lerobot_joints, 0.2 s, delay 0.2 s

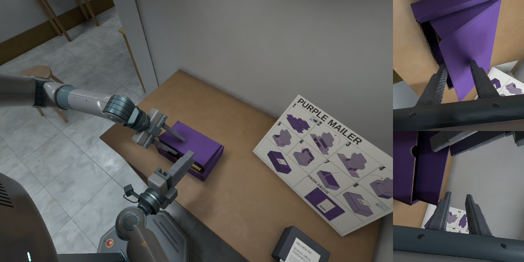R joints 9 23 -78 123 -57 -74 157, 447 2 982, 95 19 -25, 23 16 96, 30. L joints 21 42 -57 127 30 -65 -16, 467 99 921, 39 -43 -81, 92 19 34, 48. Torso joints 897. Base. Camera 293 -213 1568, 35 40 -84, 72 -69 -3
{"right_j1.pos": 9.3, "right_j2.pos": 23.2, "right_j3.pos": -77.9, "right_j4.pos": 122.7, "right_j5.pos": -56.9, "right_j6.pos": -74.2, "right_j7.pos": 157.2, "right_grip.pos": 23, "left_j1.pos": 21.2, "left_j2.pos": 42.4, "left_j3.pos": -57.1, "left_j4.pos": 127.1, "left_j5.pos": 29.5, "left_j6.pos": -65.0, "left_j7.pos": -16.2, "left_grip.pos": 37, "t1.pos": 897.4, "forward.pos": 0.0, "left.pos": 0.0, "turn_left.pos": 0.0}

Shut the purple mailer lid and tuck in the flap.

{"right_j1.pos": 3.8, "right_j2.pos": 19.0, "right_j3.pos": -66.6, "right_j4.pos": 113.0, "right_j5.pos": -57.7, "right_j6.pos": -60.6, "right_j7.pos": 162.9, "right_grip.pos": 23, "left_j1.pos": 18.8, "left_j2.pos": 42.1, "left_j3.pos": -57.7, "left_j4.pos": 126.7, "left_j5.pos": 24.7, "left_j6.pos": -63.0, "left_j7.pos": -16.3, "left_grip.pos": 37, "t1.pos": 896.9, "forward.pos": 0.0, "left.pos": -0.1, "turn_left.pos": 0.0}
